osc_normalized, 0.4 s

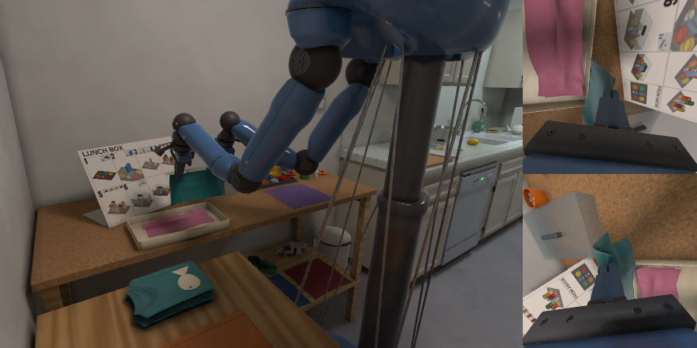R 582 -70 175, 38 -18 -91, -82 38 -42, 2. L 656 86 175, 38 -18 -91, 82 -38 42, 2. Base. Camera -180 866 516, 49 -82 -29, -85 -52 2

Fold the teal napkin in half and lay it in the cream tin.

[0.270, 0.351, -0.013, 0.000, 0.000, 0.000, 1.00, 0.267, 0.350, -0.016, 0.000, 0.000, 0.000, 1.00, 0.000, 0.000, 0.000]
